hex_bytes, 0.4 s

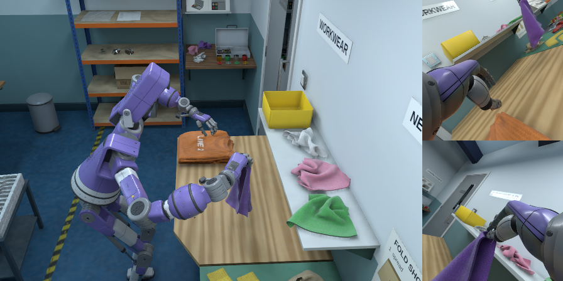R 136 899 1173, 47 58 67, 33 -82 47, 0, tips 16 40 125, 22 54 127, 4 53 127, -12 47 121. L -4 1139 1762, 41 87 -29, -71 50 50, 41, tips 16 -19 125, 21 -74 126, 4 -75 125, -13 -75 121. Base. Camera 2141, 0 56 83, 100 -1 0

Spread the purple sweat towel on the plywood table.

61658E7C28598D7745FFF8008008008008008008008008008008008007D08377DF800800800936800800800800800800800800800800800800800800800
